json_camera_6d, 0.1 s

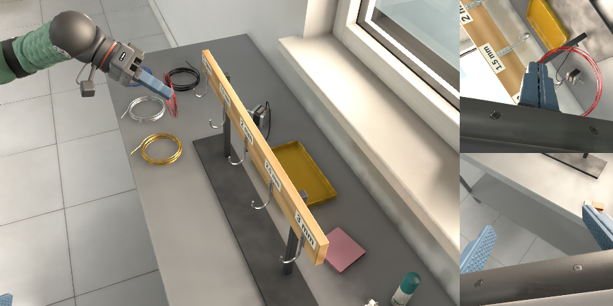R -254 215 536, 47 -3 88, 87 21 -45, 110. L -131 -125 866, 82 50 26, -33 4 94, 0. Base. Camera 755, 0 -70 -72
{"right": {"position": [-0.254, 0.215, 0.536], "rotation": [0.175, -0.977, -0.121, 0.865, 0.211, -0.454], "gripper": 0.110}, "left": {"position": [-0.131, -0.125, 0.866], "rotation": [-0.461, 0.864, -0.200, -0.328, 0.043, 0.944], "gripper": 0.000}, "base": [0.000, 0.000, 0.000]}

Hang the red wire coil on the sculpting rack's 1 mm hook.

{"right": {"position": [-0.254, 0.215, 0.536], "rotation": [0.175, -0.977, -0.121, 0.865, 0.211, -0.455], "gripper": 0.110}, "left": {"position": [-0.116, -0.125, 0.874], "rotation": [-0.459, 0.864, -0.207, -0.340, 0.044, 0.939], "gripper": 0.000}, "base": [0.000, 0.000, 0.000]}
